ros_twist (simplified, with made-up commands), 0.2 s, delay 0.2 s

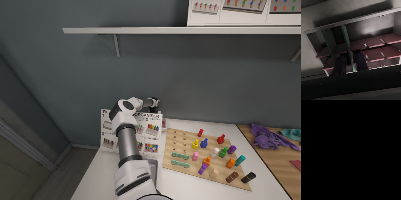R 868 42 44, 0 0 -100, -2 -100 0, 20. Base. Camera 258 9 711, 82 8 -57, 10 -99 0

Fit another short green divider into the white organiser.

twist: {linear: {x: -0.002, y: -0.007, z: 0.144}, angular: {x: 0.00, y: 0.00, z: -0.02}}
gripper: {position: 0.020}
cmd_vel: {linear: {x: 0.000, y: 0.000}, angular: {z: 0.00}}
